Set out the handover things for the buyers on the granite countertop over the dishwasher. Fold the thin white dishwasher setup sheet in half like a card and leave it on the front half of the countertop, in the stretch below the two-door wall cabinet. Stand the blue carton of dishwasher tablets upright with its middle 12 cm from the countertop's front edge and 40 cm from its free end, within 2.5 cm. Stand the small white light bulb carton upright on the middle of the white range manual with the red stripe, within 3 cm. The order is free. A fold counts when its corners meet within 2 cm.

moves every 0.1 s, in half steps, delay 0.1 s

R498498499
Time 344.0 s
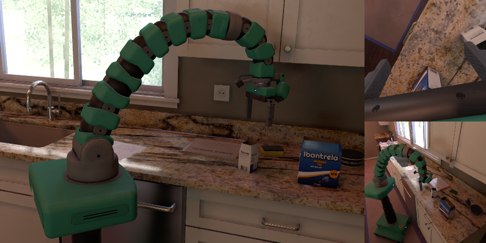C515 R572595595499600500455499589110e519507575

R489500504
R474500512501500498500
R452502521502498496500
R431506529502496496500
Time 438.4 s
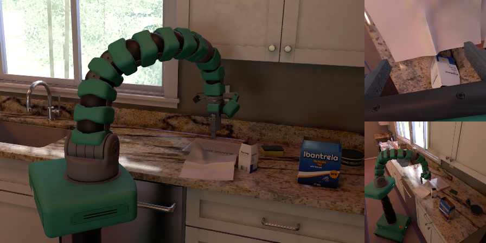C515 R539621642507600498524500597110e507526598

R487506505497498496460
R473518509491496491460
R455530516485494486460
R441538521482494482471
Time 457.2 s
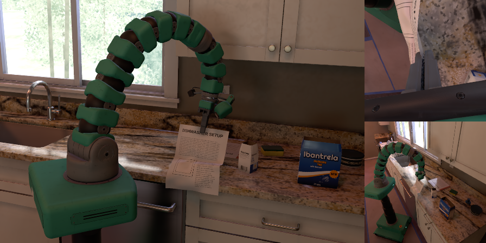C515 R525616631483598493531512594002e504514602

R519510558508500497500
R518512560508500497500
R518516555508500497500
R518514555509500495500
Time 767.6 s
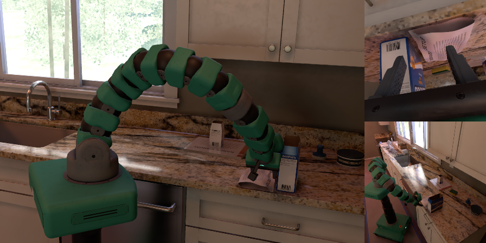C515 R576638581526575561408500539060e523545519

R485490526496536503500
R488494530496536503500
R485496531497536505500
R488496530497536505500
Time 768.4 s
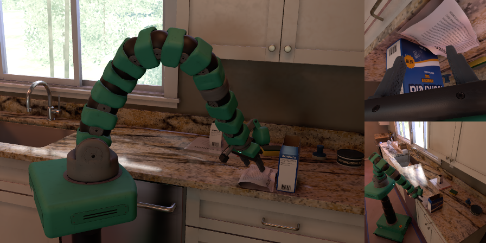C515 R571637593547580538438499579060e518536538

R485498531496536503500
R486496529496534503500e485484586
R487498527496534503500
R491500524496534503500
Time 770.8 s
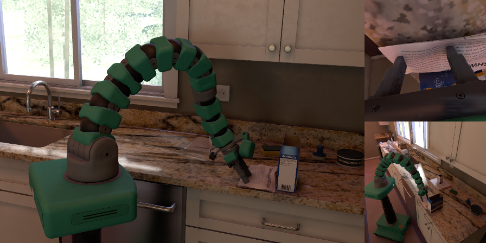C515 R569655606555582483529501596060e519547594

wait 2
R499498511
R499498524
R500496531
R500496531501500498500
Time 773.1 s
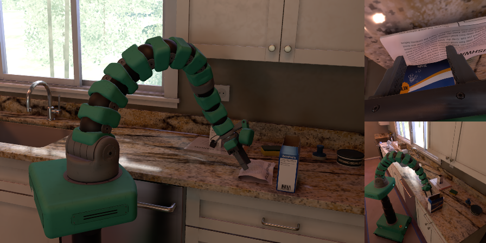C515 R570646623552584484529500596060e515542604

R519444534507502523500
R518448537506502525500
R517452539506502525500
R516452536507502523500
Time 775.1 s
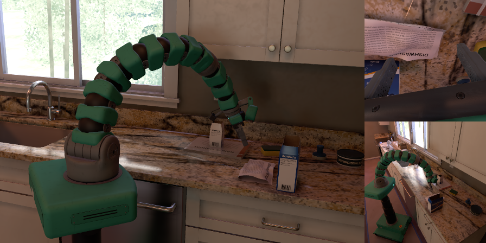C515 R566631649540592507487498599090e511534606

R471502533503466488500
R468504534503466488500
R470504534503466488500
R470504534503464490500
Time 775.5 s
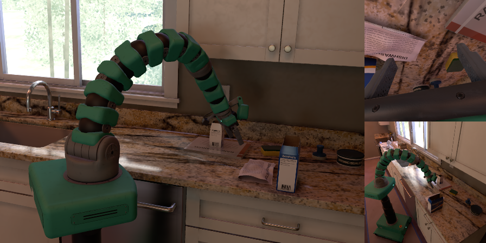C515 R560632656545587519463500593090e508532607

R471504537504466491500e486496515
R471508537506468492500e485498522
R474512541505468494500e486504524
R475512543506468496500e487508527
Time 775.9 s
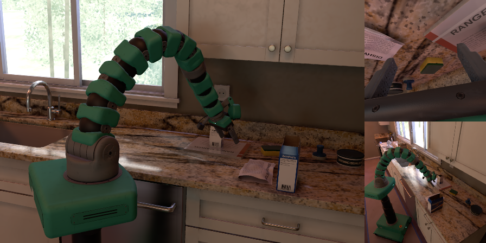C515 R555634664545584532441501581090e505532612

R474514541508472497500e490512526
R475514533505476498500e503516512
R479516530505476498500e520522490
R480514537506474496500e534532474
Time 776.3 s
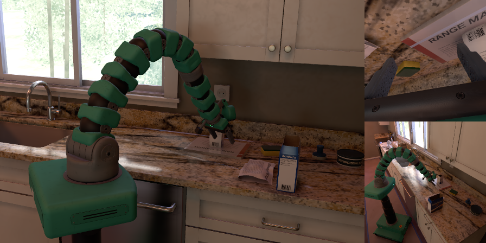C515 R551638672540581542428500569090e504535615

R475516543506470496500
R475518543506470496500
R477516542506472496500
R476514542507472495500
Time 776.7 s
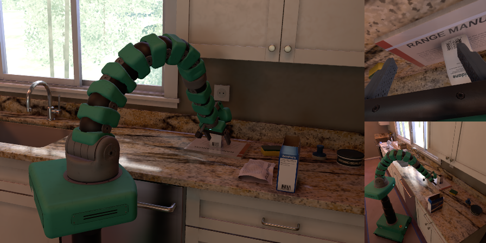C515 R545642681532578553414499552090e510543612

R476514542507472495500
R479518539507472495500
R484526532506478496500
R488532516505488498500
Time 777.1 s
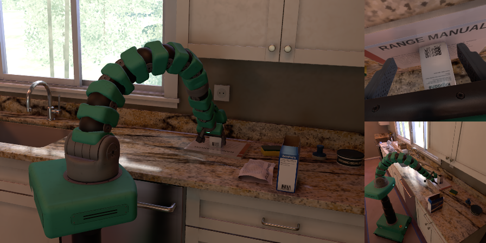C515 R541647690523575562406500534090e512551612

R496526505503494499500
R500512500501498498500
hold
hold
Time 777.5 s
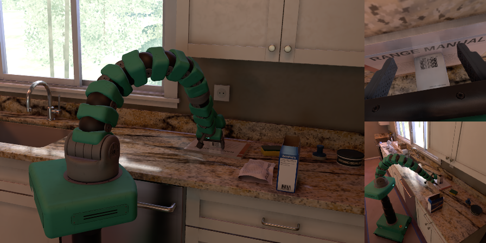C515 R540651691521574563405500532090e512556611

hold
R500504500
R500510500
R500514500
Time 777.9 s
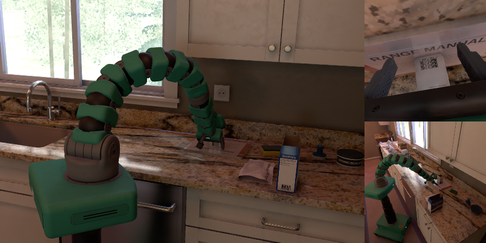C515 R540652691521574563405500532090e512558611

R498512499
R498506499
hold
R498498499
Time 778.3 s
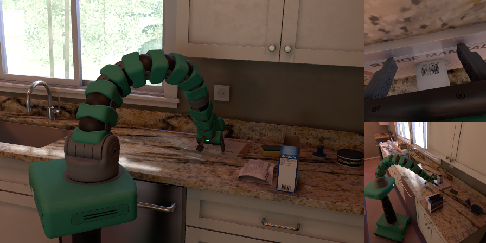C515 R540654691521574564405500532090e512560611

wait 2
R497500496
R496502494
R494502488
R494502484
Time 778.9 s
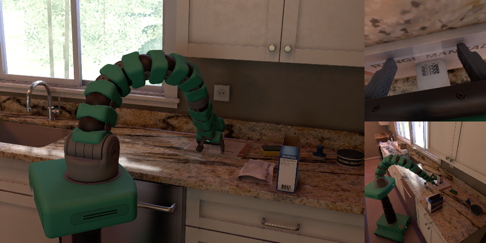C515 R540654690522574564405500532090e512561609

R493502481
R495502482
R495502482
R496502485
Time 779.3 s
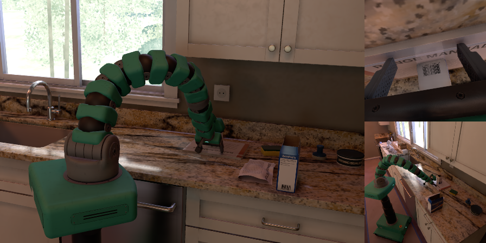C515 R538654686521574564405500532090e513561605

R498502490
hold
R499502497
hold
R499500497498500499520
R499486497
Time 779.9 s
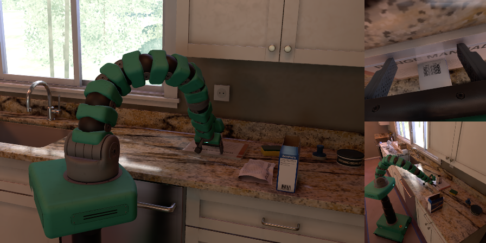C515 R538654685521574564405500532090e514561604

R498470495
R497454492
R494446486
R486438469500504500500
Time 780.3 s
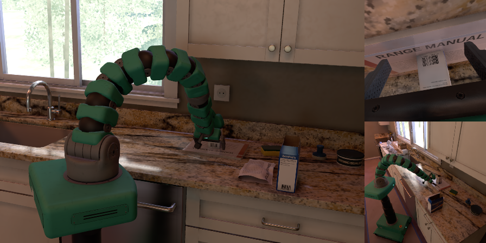C515 R537646684522574563405500532110e514552602

R478432449499508502500
R470432437498510504500e484438437
R473432432496510503500e480438435
R470434432496510503500e470432441
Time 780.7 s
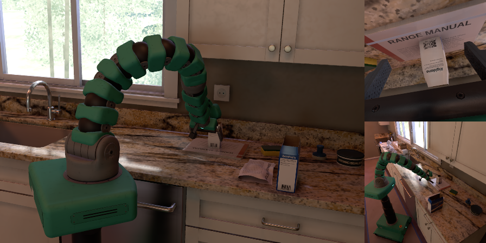C515 R532631671526574561408500539110e511540587

R468436432496510503500
R471436435496510503500
R474444439496508503500
R482456454496506503500
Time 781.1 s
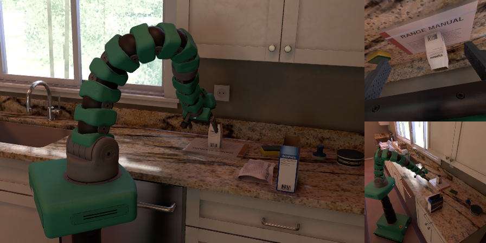C515 R525618657530575558411501545110e503527575

R487472467496506503500
R494484486
hold
hold
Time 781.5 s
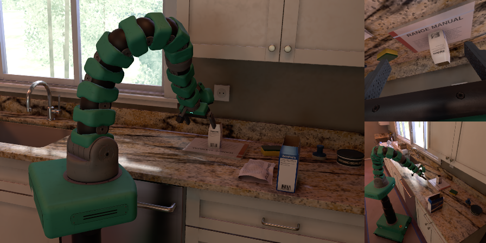C515 R524615653531576556412501548110e498521574

hold
hold
hold
hold
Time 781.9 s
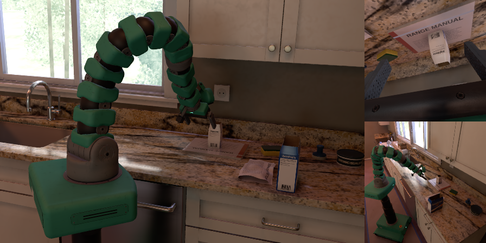C515 R524615653531577556412501548110e498521574

hold
hold
hold
hold
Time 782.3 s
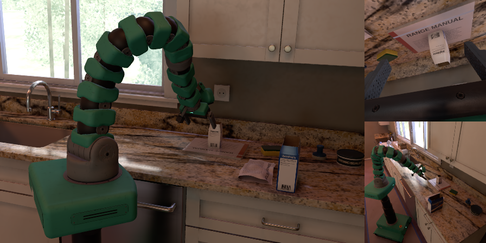C515 R524615653531577556412501548110e498521574

hold
hold
hold
hold
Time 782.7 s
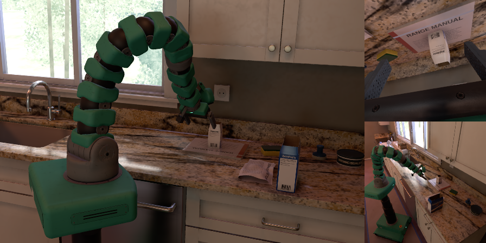C515 R524615653531577556412501548110e498521574

done
